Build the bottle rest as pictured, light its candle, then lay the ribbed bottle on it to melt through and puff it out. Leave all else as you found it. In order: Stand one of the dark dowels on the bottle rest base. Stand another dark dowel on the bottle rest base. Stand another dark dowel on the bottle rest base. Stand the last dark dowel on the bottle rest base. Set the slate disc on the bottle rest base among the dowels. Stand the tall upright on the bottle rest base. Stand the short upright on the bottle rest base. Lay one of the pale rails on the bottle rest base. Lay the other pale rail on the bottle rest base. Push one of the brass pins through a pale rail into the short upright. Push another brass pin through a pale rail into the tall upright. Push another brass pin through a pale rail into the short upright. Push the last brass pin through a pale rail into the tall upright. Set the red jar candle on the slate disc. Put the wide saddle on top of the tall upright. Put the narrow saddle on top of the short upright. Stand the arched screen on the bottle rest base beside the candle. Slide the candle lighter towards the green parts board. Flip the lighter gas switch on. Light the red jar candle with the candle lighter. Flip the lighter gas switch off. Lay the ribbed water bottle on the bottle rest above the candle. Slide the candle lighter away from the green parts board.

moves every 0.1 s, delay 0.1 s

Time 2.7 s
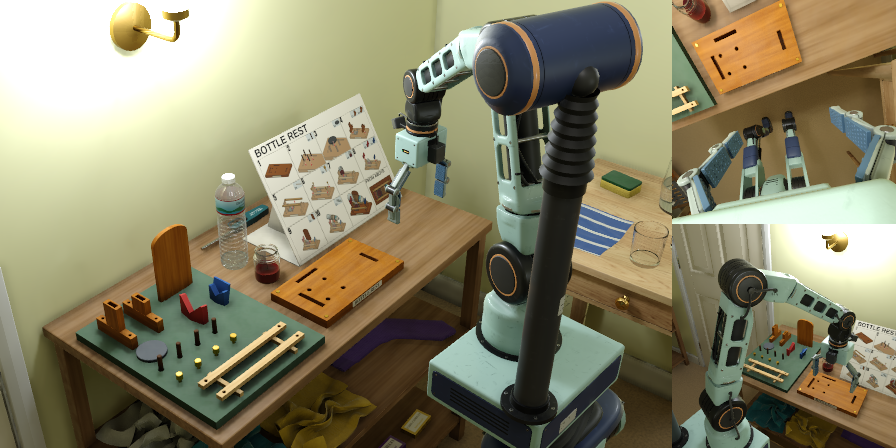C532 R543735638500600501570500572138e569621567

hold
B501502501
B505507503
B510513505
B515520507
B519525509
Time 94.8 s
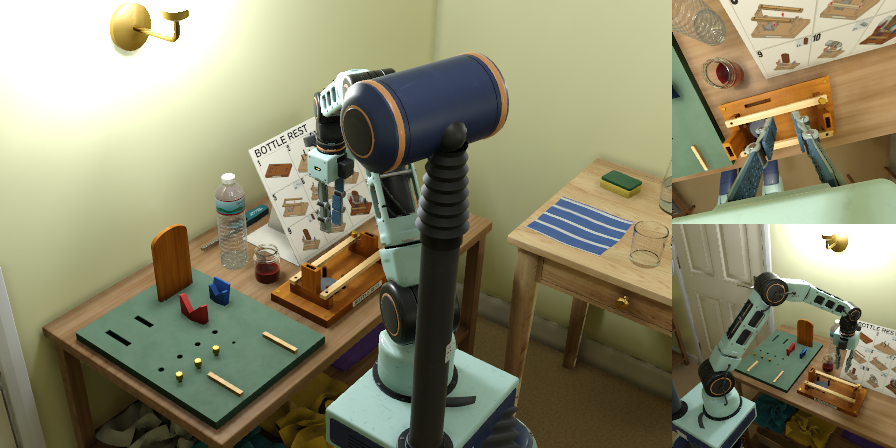C532 R494759660500600501562499578030e515649584

R469500459
R469500458
R469500458
R469500458
R469500460
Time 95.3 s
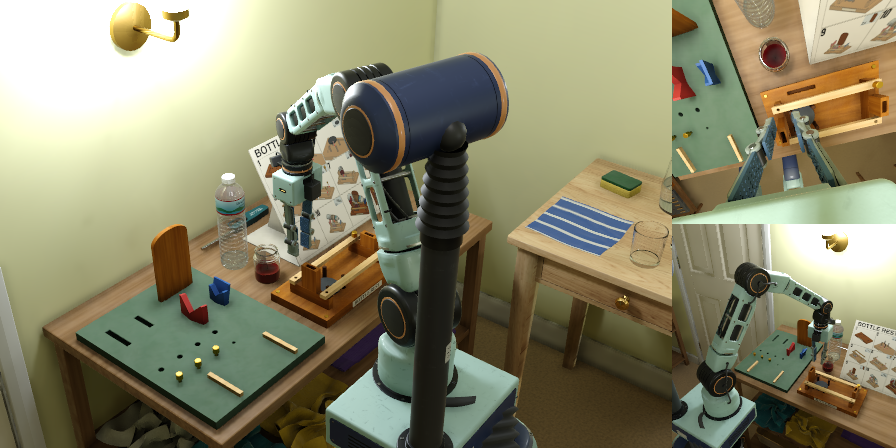C532 R476759637500600501562499578030e511642570

R469500459
R468500459
R468499458
R469500458
R469500459
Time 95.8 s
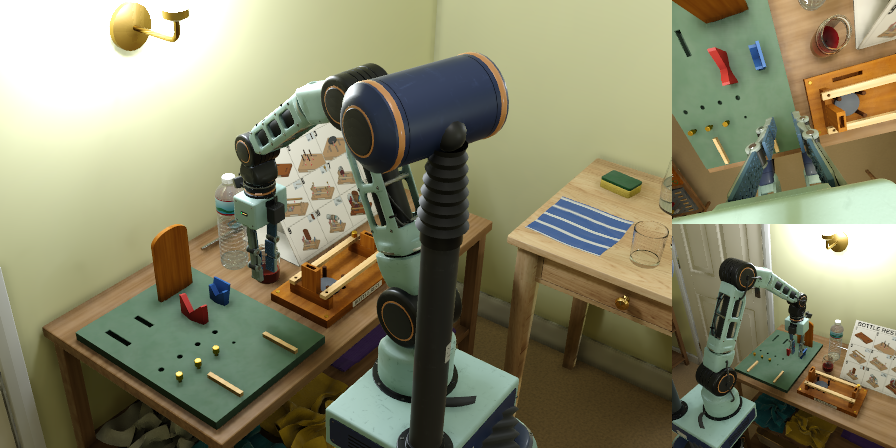C532 R459759613500600501562500578030e508639560

R469500459
R469501459
R470507461
R472518464
R478527471
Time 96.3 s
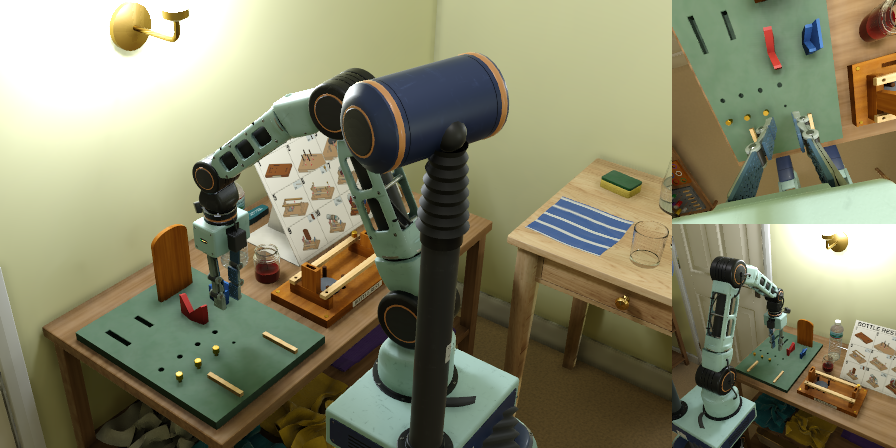C532 R442763591500600500562500578030e502639555

R486532482
R493530491
R498521497
R500511500
R500504500
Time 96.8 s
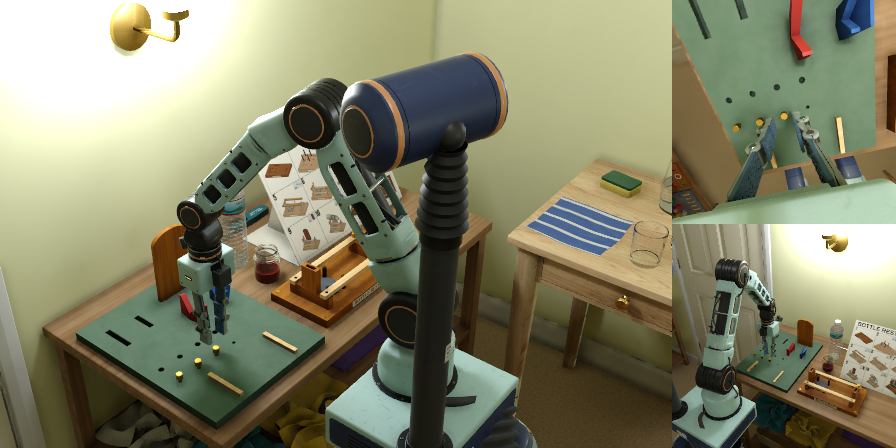C532 R438776586500600500562500578030e494644557

hold
hold
hold
hold
R500504500
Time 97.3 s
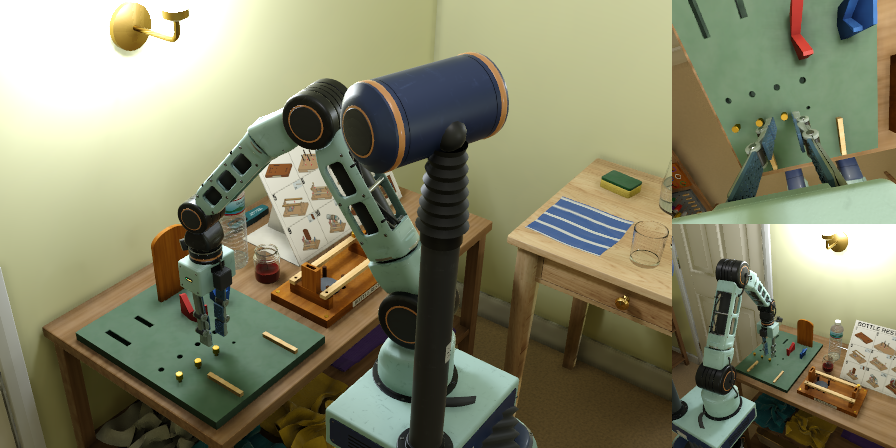C532 R438776586499600500562500578030e494644557

R500509500
R500515500
R500517501
R500514500
R500508500
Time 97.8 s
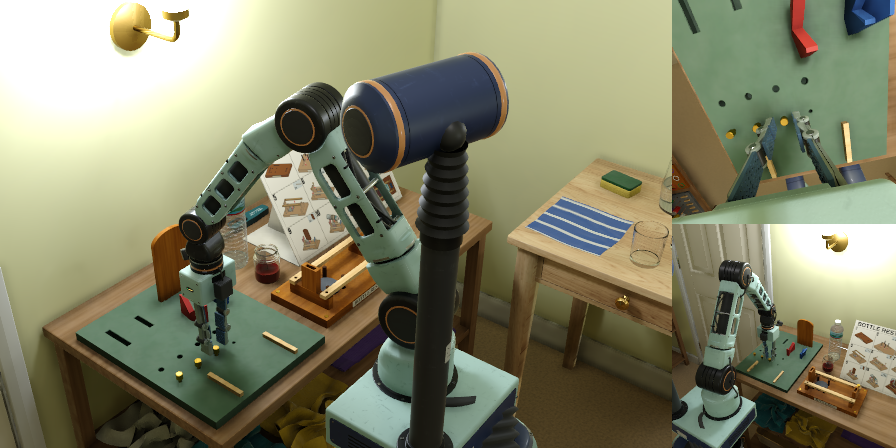C532 R438783586499600500562500578030e490647559

R500504500
hold
hold
R500499500500500500470
hold
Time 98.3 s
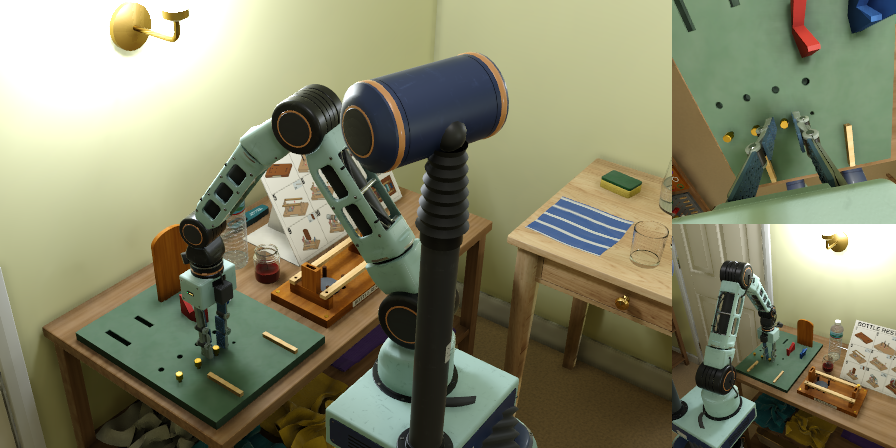C532 R438784586499600500562500578029e489647560

hold
hold
hold
hold
R500499500
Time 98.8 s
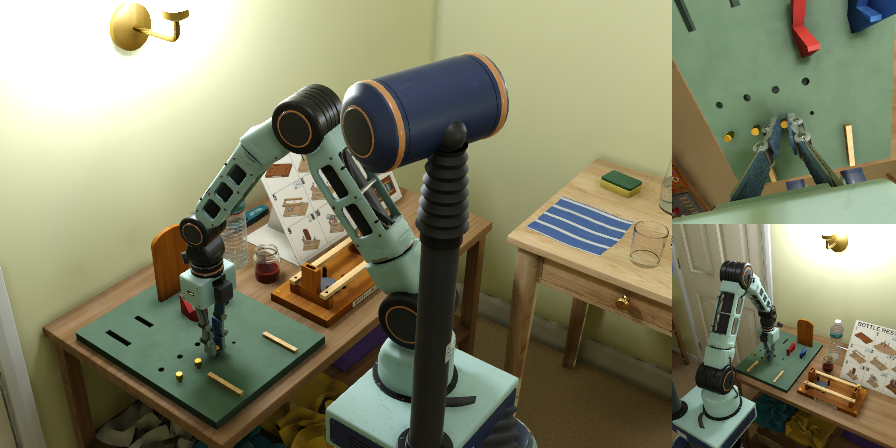C532 R438784586499600500562500578013e489647560

R500492500
R500483500
R501469500
R501459502
R507460509
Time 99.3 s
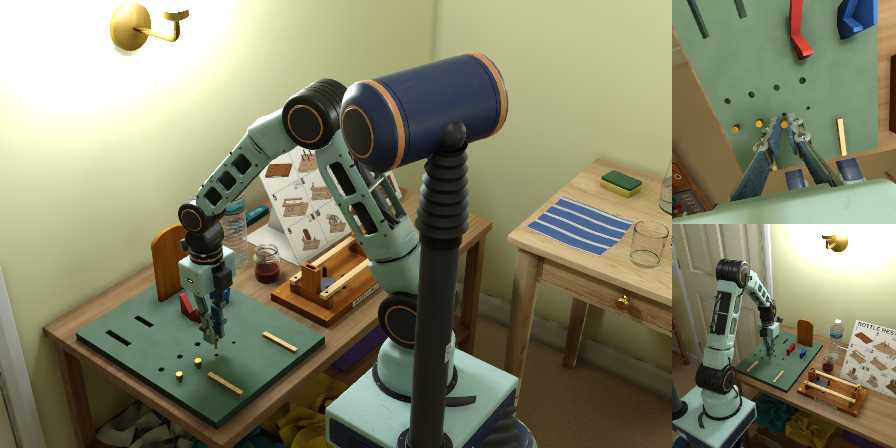C532 R438771587499600500562500578013e496642556

R513469518
R521484529
R527494538500500500500
R531499542
R531500542
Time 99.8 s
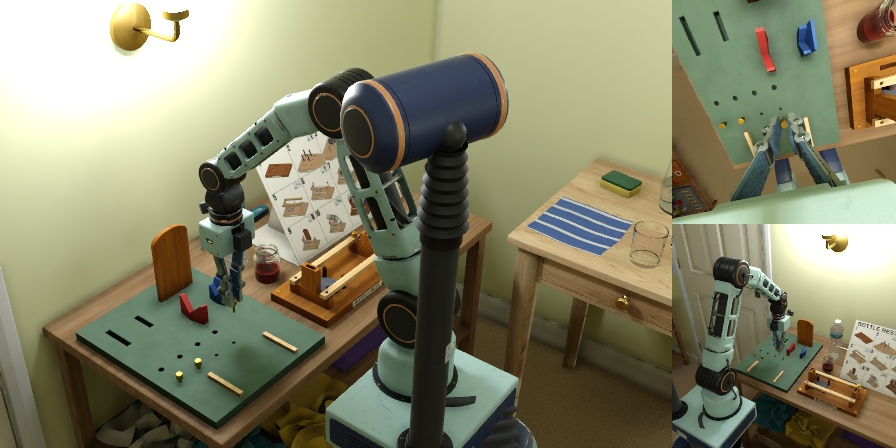C532 R451762603499600500562501578013e505639558

R530500542
R530500543
R530501541
R530501541
R530500540
